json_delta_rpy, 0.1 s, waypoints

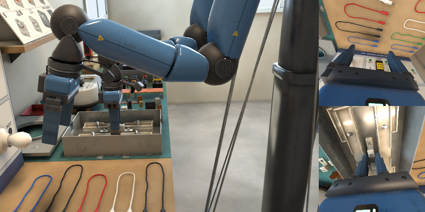R 452 -32 64, 0 0 -100, 0 100 0, 25. L 526 305 203, 24 5 -97, -1 100 5, 94. Base. Camera 303 926 475, 0 -94 -35, -100 1 -3

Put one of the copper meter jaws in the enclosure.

{"right": {"position": {"x": -9.8, "y": -9.0, "z": 28.7}, "rotation": {"roll": 0.0, "pitch": 0.1, "yaw": 0.0}, "grip": 0.27}, "left": {"position": {"x": 0.4, "y": 0.6, "z": 0.0}, "rotation": {"roll": -0.2, "pitch": 0.1, "yaw": 0.0}}, "base": {"forward": 0.2, "left": 0.3, "turn_left": 0.0}}
